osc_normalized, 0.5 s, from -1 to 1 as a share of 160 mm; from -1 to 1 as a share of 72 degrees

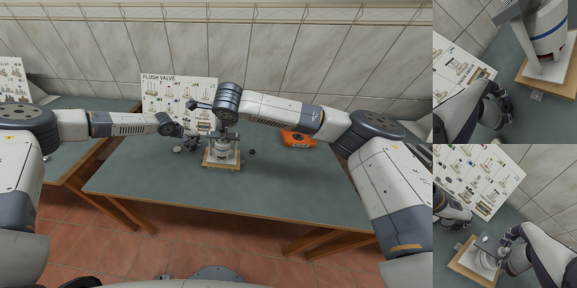R 570 2 167, 0 0 -100, 100 -7 0, 31, tips 14 21 125, 23 68 126, 5 68 125, -10 43 55, -22 41 51. L 631 149 16, 0 0 -100, -77 64 0, 23, tips 15 -27 125, 24 -65 125, 6 -65 126, -10 -40 66, -21 -39 60. Base. Head 3 45. Camera 131 5 541, 71 4 -70, 6 -100 0

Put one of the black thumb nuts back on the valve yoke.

[0.000, 0.000, 0.000, 0.000, 0.000, 0.000, 0.65, 0.000, 0.000, 0.000, 0.000, 0.000, 0.000, 0.000, 0.000, 0.000, 0.000, 0.000, 0.000, 0.000, 0.000, 0.000, 0.000, 0.000, 0.000, 0.000, 0.000, 0.000, 0.85, 0.005, -0.021, -0.004, -0.005, 0.006, -0.004, 0.000, 0.001, -0.005, 0.000, 0.002, -0.018, 0.005, 0.002, -0.018, 0.000, 0.000, 0.000, 0.000, 0.000]
